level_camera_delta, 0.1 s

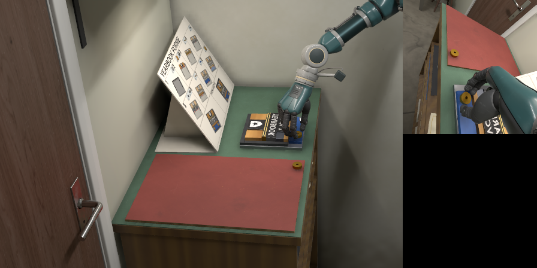R 189 1050 1679, 0 100 2, -69 2 -72, 29, tips 15 25 125, 24 69 126, 6 68 125, -10 40 66, -21 39 60. Base. Camera 1096, -5 52 85, 100 9 0

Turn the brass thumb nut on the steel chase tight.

R500500499500456500500t500500500i500500500m500500500r500500500l500500499 B500500500
